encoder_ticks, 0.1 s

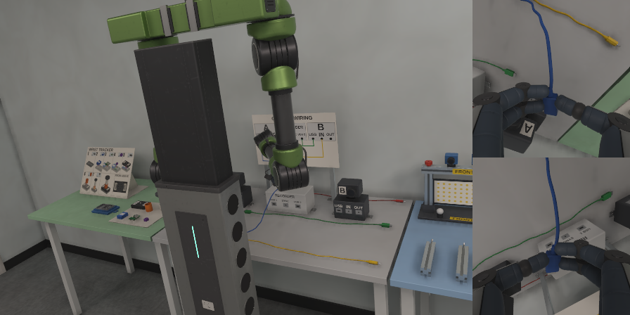R joints -40 -10 111 -26 -114 -34, 375 -48 925, 33 17 -93, 28 92 27, 8, tips 0 -11 126, 12 13 129, -12 16 131. L joints 9 -22 121 -35 -99 -81, 327 314 925, 15 -5 -99, -35 93 -10, 8, tips 0 13 126, 12 -11 129, -12 -15 131. Torso joints 757. Base. Camera -1035 -763 1576, 80 53 -29, 51 -85 -15
1597,1930,3315,1753,755,1658,8,0,-11,126,12,13,129,-12,16,131,2151,1802,3420,1645,925,1123,8,0,13,126,12,-11,129,-12,-15,131,757,0,0,2048

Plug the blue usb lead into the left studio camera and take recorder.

1505,1979,3259,1749,758,1615,0,0,6,114,12,-2,121,-12,-4,120,2207,1802,3399,1681,1045,992,0,0,1,118,12,-1,124,-12,-1,124,757,0,0,2048
